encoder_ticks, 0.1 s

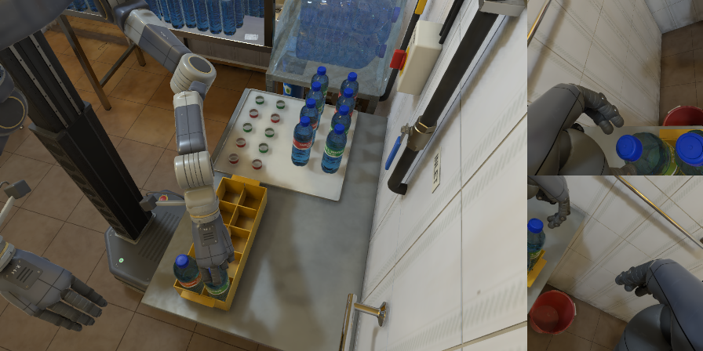R joints 88 63 -50 109 69 -97 2, 400 -431 358, 0 0 -100, 100 0 0, 96, tips 15 -12 123, 21 106 124, 4 106 125, -13 107 122, -28 104 102. L joints -25 75 -61 35 55 -56 4, 565 -253 231, 0 0 -100, -62 79 0, 43, tips 15 -18 124, 23 -76 126, 6 -76 125, -10 -41 65, -21 -39 59. Torso joints 729. Base. Camera 790 -457 995, -23 51 -83, 92 40 -1
3052,2770,1483,3286,2835,946,2072,96,15,-12,123,21,106,124,4,106,125,-13,107,122,-28,104,102,1763,2899,1359,2448,2674,1410,2091,43,15,-18,124,23,-76,126,6,-76,125,-10,-41,65,-21,-39,59,729,0,0,2048

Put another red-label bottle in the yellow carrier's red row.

3051,2770,1483,3287,2834,946,2074,96,15,-12,123,21,106,124,4,106,125,-13,107,122,-28,104,102,1813,2892,1355,2526,2652,1373,2136,43,15,-18,124,23,-76,126,6,-76,125,-10,-41,65,-21,-39,59,729,0,0,2048
